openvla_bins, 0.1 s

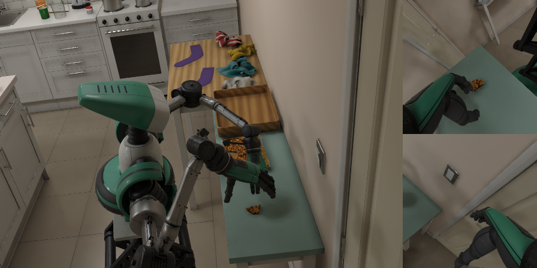R 127 163 1206, 15 83 54, 97 -22 6, 96, tips 15 -12 123, 21 106 124, 4 106 125, -13 107 122, -28 104 102. L 210 209 1771, 12 84 53, -5 -53 85, 46, tips 15 -16 124, 23 -77 125, 7 -78 125, -10 -40 66, -21 -39 60. Base. Camera 1229, -12 -83 -54

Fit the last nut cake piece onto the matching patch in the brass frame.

128 128 128 128 128 128 255 128 128 128 128 128 128 128 128 128 128 128 128 128 128 128 127 140 120 127 127 128 124 128 128 128 128 128 128 128 128 128 128 128 128 128 128 128 128 128 128
